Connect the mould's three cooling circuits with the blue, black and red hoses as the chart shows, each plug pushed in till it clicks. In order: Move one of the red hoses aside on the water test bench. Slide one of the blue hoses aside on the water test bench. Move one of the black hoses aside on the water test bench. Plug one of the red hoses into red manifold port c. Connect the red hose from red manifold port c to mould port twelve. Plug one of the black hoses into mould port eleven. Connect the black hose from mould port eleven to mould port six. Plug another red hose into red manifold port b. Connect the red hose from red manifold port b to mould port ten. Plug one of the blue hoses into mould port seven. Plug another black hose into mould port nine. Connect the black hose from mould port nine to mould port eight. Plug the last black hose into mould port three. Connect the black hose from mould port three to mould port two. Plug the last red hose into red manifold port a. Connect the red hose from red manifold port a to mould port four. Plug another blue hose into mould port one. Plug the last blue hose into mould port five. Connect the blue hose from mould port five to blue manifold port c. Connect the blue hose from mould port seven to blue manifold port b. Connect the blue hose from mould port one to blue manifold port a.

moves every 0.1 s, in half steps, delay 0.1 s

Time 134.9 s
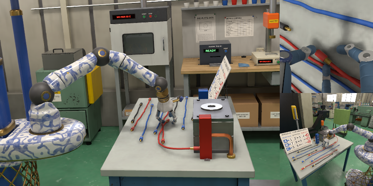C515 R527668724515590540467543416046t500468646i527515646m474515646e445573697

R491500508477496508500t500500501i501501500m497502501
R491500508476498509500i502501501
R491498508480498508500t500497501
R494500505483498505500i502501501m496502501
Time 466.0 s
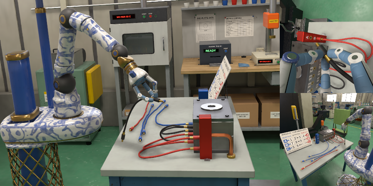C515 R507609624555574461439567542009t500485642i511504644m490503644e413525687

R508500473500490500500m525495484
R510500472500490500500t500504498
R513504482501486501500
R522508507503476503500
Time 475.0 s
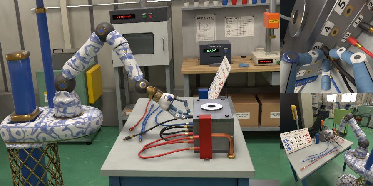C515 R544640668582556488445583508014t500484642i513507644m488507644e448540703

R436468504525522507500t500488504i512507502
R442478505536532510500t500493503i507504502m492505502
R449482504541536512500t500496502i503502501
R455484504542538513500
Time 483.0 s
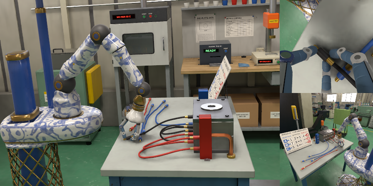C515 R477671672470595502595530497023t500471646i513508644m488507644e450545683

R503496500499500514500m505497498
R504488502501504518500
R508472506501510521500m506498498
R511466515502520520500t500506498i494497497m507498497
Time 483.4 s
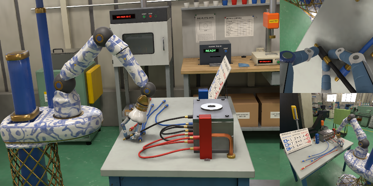C515 R478668672458591503591542494014t500477645i510505643m490506643e453548683

R513466520502530517500t500504499i495498498m507498497
R513476523502534511500
R513490526503536506500t500503500m505497498
R513498526501538501500i496499499
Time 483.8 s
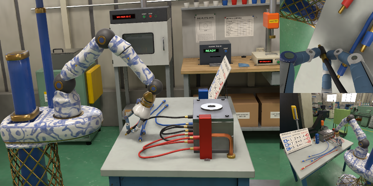C515 R480662678453587516582550473010t500478645i508504643m493505642e455550683

R513500526501538501500t500504499
R513500526501538501500t500505498i496499499m505497498
R515500525501538501500t500506498i496499499
R515512525503538503500
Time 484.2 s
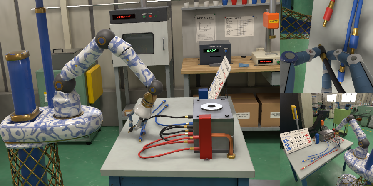C515 R483662684458586529571551451009t500479645i507504644m494505643e455550682

R513536523504538504500i495498498m506496497
R512542516509528510500
R508526506519516518500
R506514500524506524500m507495495
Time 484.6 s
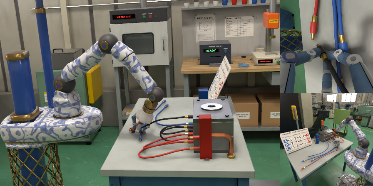C515 R486668688459579544555561442008t500478645i506503644m494505644e460558678

R506512497527502527500t500507498i497500499
R506510497529500528500i498503500m506496496
R504508496529500528500i496501498m504497498
R504508499526498525500
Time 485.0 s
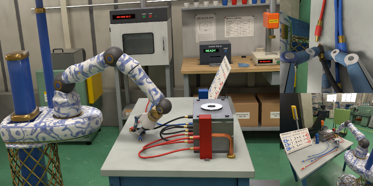C515 R486668687446559560541580457008t500476646i506499643m494504643e466574671

R504508499523498522500
R501506499518500519500
R500506500512500516500
R499506501507498510500t500508497i496503499m505495496
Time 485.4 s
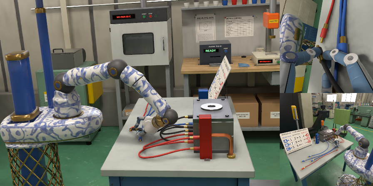C515 R487668687439544566530590468002t500483644i503496641m495503643e468586668

Rt500504499m505497498
Ri497504500
Rm506497497
Rt500504499i496504500
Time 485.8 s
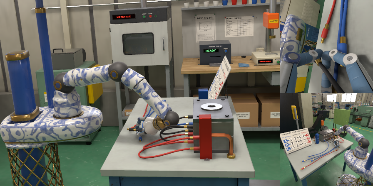C515 R487668687438543566529590469002t500484644i503496641m495503644e469587668

Ri496503500m507496496
R500500500500500500500
Rt500504498i495503499
hold
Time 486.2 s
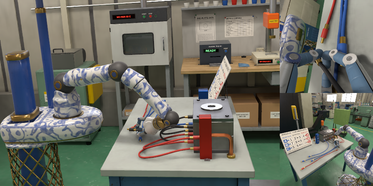C515 R487668687439543566529590468002t500485645i503496642m495504644e469587668

Rt500504498m507495496
hold
hold
hold
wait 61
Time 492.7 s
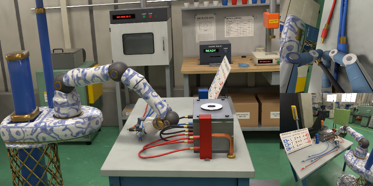C515 R487668687439543566529590469001t500485645i503496642m495504645e469587668

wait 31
R497490497497496497500i496501499
R494482497495494494500t500499500i503505502m499499499
R492484494491490487500t500491501i515512504m487506501
R489492488485484481500t500486502i522516505m480510502
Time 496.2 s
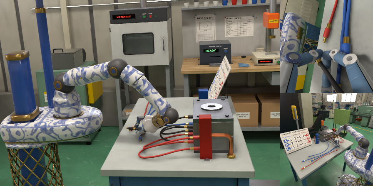C515 R486666686438549562535587466006t500483645i506500643m492505645e467581669

R485494487483480478500t500487502i520515504m481511502
R484494488481480477500m484509501
R484494488480480475500m489506499
R482494487480480475500
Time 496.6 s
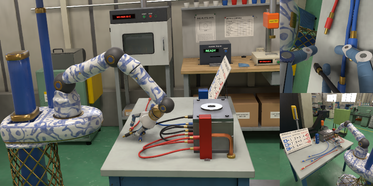C515 R482666683441567545555574462045t500470647i526514647m472517647e464567674

R484496485483478475500
R485496487483478475500t500496500i503502500m495502500
R486496485483480472500t500491500i508505500m491504500
R488496481484482471500t500489500i509505500m490505500
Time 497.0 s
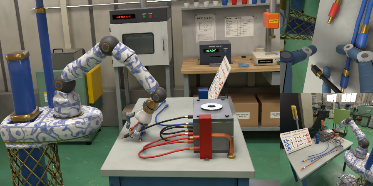C515 R479665680450583527574556463054t500467647i529516647m466520646e457554679

R490498477486482472500m491504500
R492498477487482471500m496502500
R492494477489482470500t500499500m500500501
R494486476488482473500t500503500i496498500
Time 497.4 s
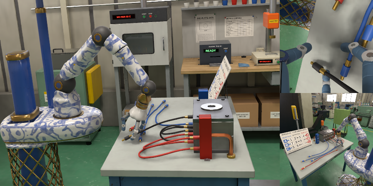C515 R478665674467594512589535470070t500459647i535520647m458524646e449544682

R498472480491488478500t500505500i495497500m507496501
R500462489494494484500t500505500i495497499m510494500
R500476494495498486500t500506500i495497500m511494500
R501496499496500490500t500502499i497499499m501500499
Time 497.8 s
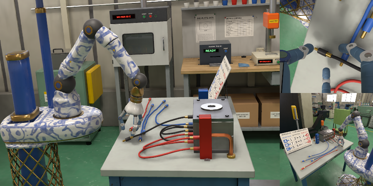C515 R478659671481598505594520474056t500464647i530517647m467519647e440537685

R501504499499500496500t500506499i492496499m504498499
R500502500t500502500i499500500m502499500
Rm504498500
Rm503498500
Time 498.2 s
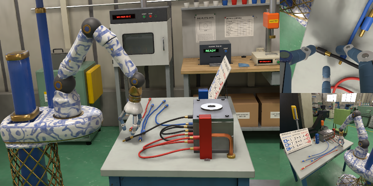C515 R478660671483598505595518474049t500468646i527516647m470517646e440536685

hold
R500504497500494500500m502499500
R499506496500486500500
R499510493501478501500
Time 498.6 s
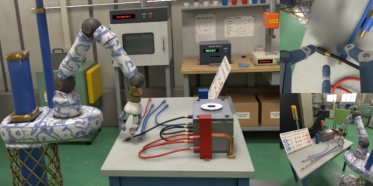C515 R478661670482598504596518478048t500468647i528516647m472516646e440537685

R498512491500472503500
R498514491500470503500
R498514491500470503500
R498516491501476501500
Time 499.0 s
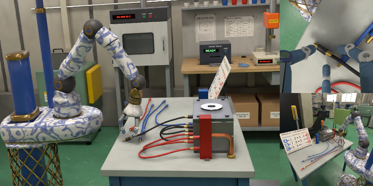C515 R478664668480598500598520500048t500468647i528516647m472516646e442539684

R499518496500482500500
R499518499500488500500
R500518500
hold
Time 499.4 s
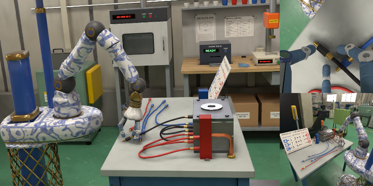C515 R477668668480598499597520509048t500468647i528516647m472516646e444541682

R500502500
hold
hold
R500502500
R500506500
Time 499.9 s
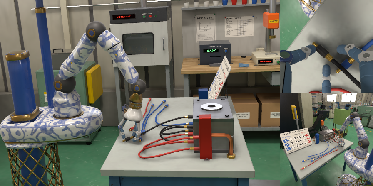C515 R477668668480598499597520509048t500468647i528516647m472516646e445541682

R500508500
R500508500
R500508500
R500506500t500501500
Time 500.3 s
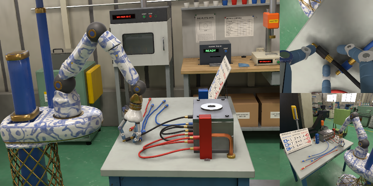C515 R477670668480598499597520509048t500467647i528516647m472516646e446542682

R499506499
hold
hold
hold
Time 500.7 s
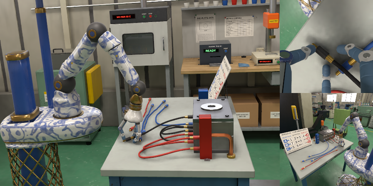C515 R478670668480598499598520509048t500467647i528516646m473516646e446542682

Ri499500501m499501501
hold
hold
Rt500502499i499501500m499501501
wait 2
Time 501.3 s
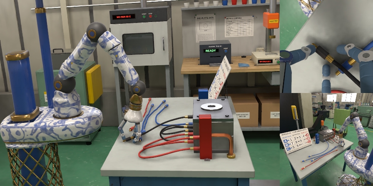C515 R478670668480598499598520509048t500468647i528516647m473516646e446542682

hold
Rt500501500
hold
Ri499501501
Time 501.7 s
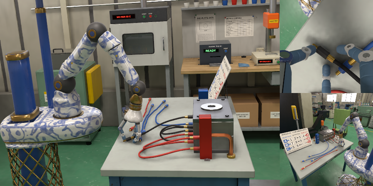C515 R478670667480598498598520509047t500468646i528516646m473516646e446542682

R500506500498500504500t500499501i495498501m504498501
R500506500498502507500t500499500i491495500m509495500
R500506500500502508500i489494500m510494500
R499506499500500511500i489494500m511494500
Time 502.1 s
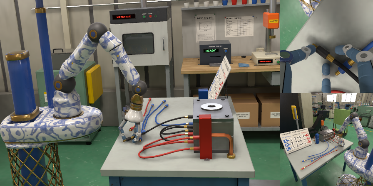C515 R478670668477597498597523508037t500467647i521511646m479511646e447543682

R500504500498500510500i490495500m510495500
R500504500498500510500t500502500i499500500m501500500
R500504500498500510500t500506499i497499498m503499498
R501502499498500510500t500508498i497499497m502499497
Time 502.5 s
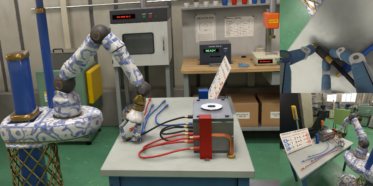C515 R478670668470595497595530508026t500468647i514507645m486507646e450545683

R503502500500500508500t500508498i495498497m505498497
R503502500500500508500i495497498
R503500500500500511500t500505499i497497498m502499499
R503498500498500515500i497497499m501499500
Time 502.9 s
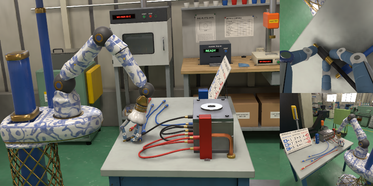C515 R478670668463593497592537508020t500472646i512507644m489506644e453548683

R503498500498502518500m502499500
R506498500498500524500i497498499
R506498500497500530500t500503499i496498498m505499498
R506498500496500534500t500504500i494498498m506498498
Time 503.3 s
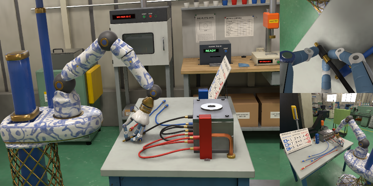C515 R478670668447585495584553507016t500475645i510506644m490506644e460555684

R506500500497500535500t500505499i495497498m505497498
R506500500496500537500t500505499i495497498m504497498
R507498499496500534500t500506498i494496497m505497497
R506498500496500528500
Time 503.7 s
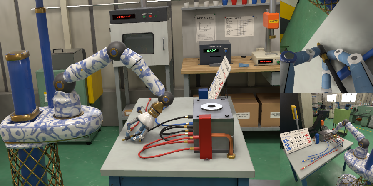C515 R479669668427568493568573505011t500478645i508505644m492505643e469569686

R503498500498500521500
R503496500499500514500m506497497
R503496500500500508500
hold
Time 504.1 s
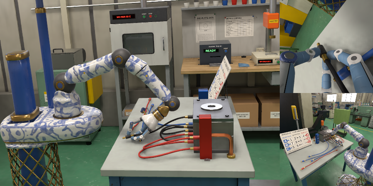C515 R479668668419559493559581505011t500478645i508505644m493505643e472576686

R500500500
hold
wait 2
R500496500t500511496i487492492m513493492
R500494500t500515493i482490487m518490488
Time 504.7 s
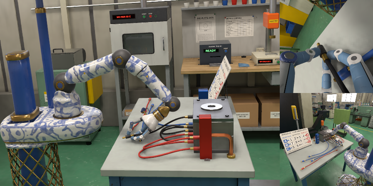C515 R479668668419559493558581505010t500478645i508505644m493505643e472575686

R501492501t500516492i481489486m519490487
R503490500t500517492i481489486m519490487
R501486499t500518491i480488485m518489486
R500482500t500519491
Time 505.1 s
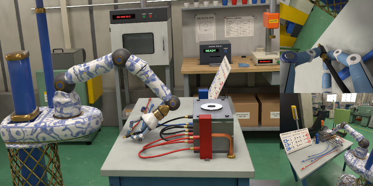C515 R479666668419559493559581505007t500479645i506504643m496504642e471574687

R506476503t500520490i479487484m518488486
R513470505i478487483m519488485
R521460508t500521489i477487482m520487483
R525454512500504500500i477486481m521487482
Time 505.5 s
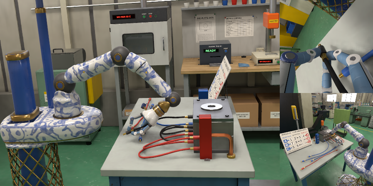C515 R481661668419559493559581505007t500479645i506504643m495504643e470571688

R528456518499516496500
R528462518498530491500
R522472515498540489500
R516480512498546486500
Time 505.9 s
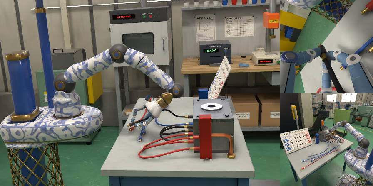C515 R486652672422563503563578495006t500479645i506504643m495504643e468568686

R514482512498548486500
R512482510498548486500
R515482511496548487500
R514482512495548488500
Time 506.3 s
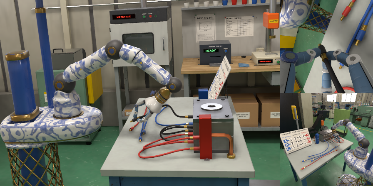C515 R489648676435571526565570471006t500479645i506504643m495504643e463561682

R514484512495548491500
R512484513495550491500
R512484513495550494500t500522489
R512482513495548494500
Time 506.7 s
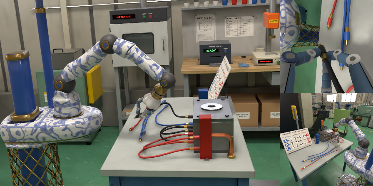C515 R492645679454577543556563446006t500479645i506504643m495503643e457553681

R512482513496548496500
R511482512497548497500t500522488
R514484512499548499500
R514484515499548499500
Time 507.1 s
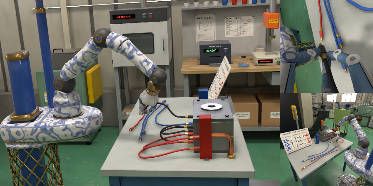C515 R495641683474580554534560428006t500479645i506503643m495503643e451546682

R512482516499548499500
R511482515500548500500
R511482515500548500500
R511482515499548499500
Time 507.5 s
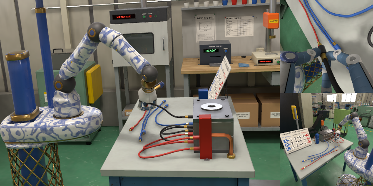C515 R499637686495580559506559420006t500479645i506503643m495503643e444539684

R509482516499548499500
R511482515499548501500
R514484512499546501500
R514488509499546499500
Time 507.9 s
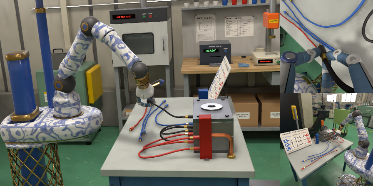C515 R502634689516581556477559422006t500479645i506504643m495503643e436533689

R517492504499548499500
R519494497499548501500
R520498492499548501500
R523498492497548500500i476486480m522486481
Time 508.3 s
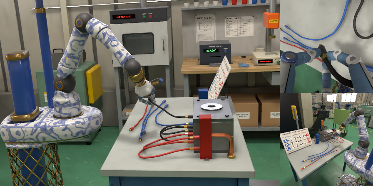C515 R506632689535581547450558436006t500480645i506504643m495504643e430529693

R523498492497548500500
R522498491499548499500
R523498490499548499500
R523498492499548501500
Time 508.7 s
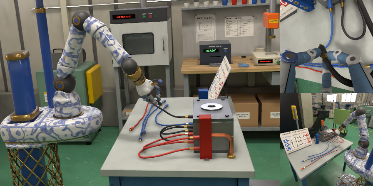C515 R512632687549581531431558458006t500480645i506504643m495504643e426527696

R523498492499548501500
R524500491497548500500
R526500490497548497500
R529498490497544494500
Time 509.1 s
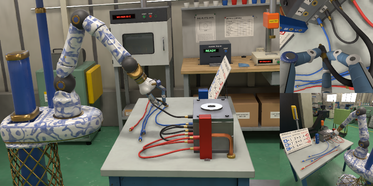C515 R517632685556582511420558485006t500480645i506504643m495504643e426527700

R524498491499532490500
R520500495499520487500
R517500495498514489500
R513504496499514490500e506504495
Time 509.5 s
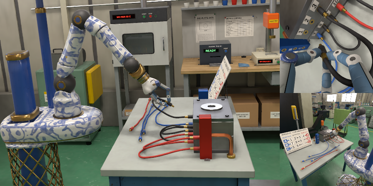C515 R523632683563577498423563502006t500480645i506504643m495504643e427527699

R513504493499514490500e513504518
R516508494499512484500e530510551
R524512494497510473500
R529514490494508464500
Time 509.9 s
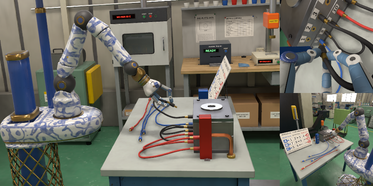C515 R526634682570571492430571509006t500480645i506504643m495504643e433530708

R526520490493504460500
R522528491493500460500
R523536492494500467500e587576562
R526540493497500479500e586606611
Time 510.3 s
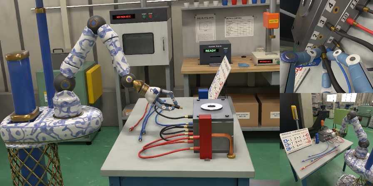C515 R532639680586549488452587507006t500480645i506504643m495503643e449541719

R524532500498498489500e565606612
R521522502499498493500e539584581
R511514498e521550541
Re508518514
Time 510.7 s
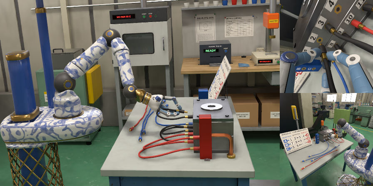C515 R537645679590542488458591505006t500480645i506504643m495503643e459558737

hold
hold
hold
hold
R499506496e507546543
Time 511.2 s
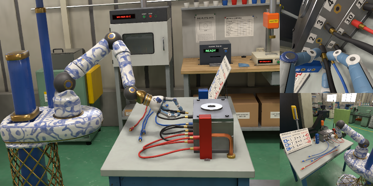C515 R537645679590542488459591505006t500480645i506504643m495503643e459559737

R500504497500500497500e509592584
Re505612591
R503496503e498612581
R504496502500500497500e497574547
